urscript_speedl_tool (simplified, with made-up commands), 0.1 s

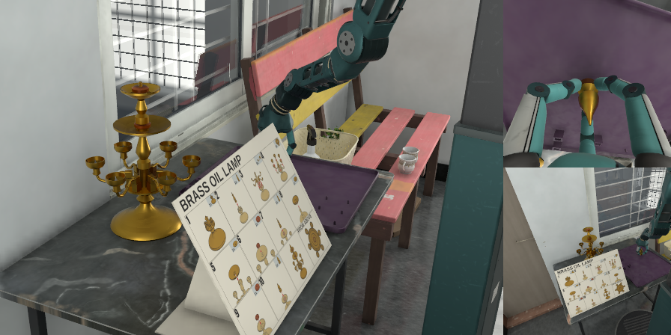R 80 680 1618, 0 100 0, 77 0 -64, 21, tips 0 -18 150, 17 10 151, -16 9 151. Base. Camera 718, 1 40 92, 100 -3 0

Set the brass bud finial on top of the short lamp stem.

speedl(in_tool([-0.173, -0.051, -0.192, -0.13, -0.04, -0.90]), a=5)
rq_move(221)
set_thumb([0.000, 0.000, 0.000])
set_index([0.000, 0.000, 0.000])
set_middle([0.000, 0.000, 0.000])
set_base([0.000, 0.000, 0.00])
